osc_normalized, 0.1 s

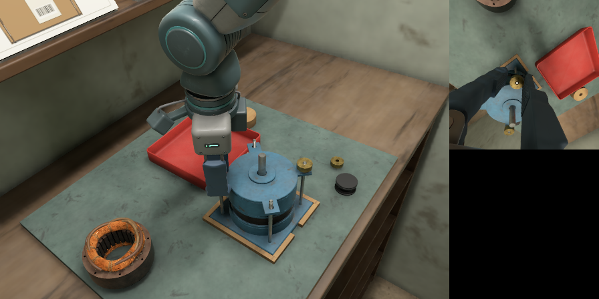R 566 -225 121, 5 -13 -99, 27 -95 14, 31. Camera 412 180 545, 25 -70 -66, -96 -28 -6

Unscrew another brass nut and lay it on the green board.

[0.000, 0.000, 0.000, 0.000, 0.000, 0.000, 0.30]
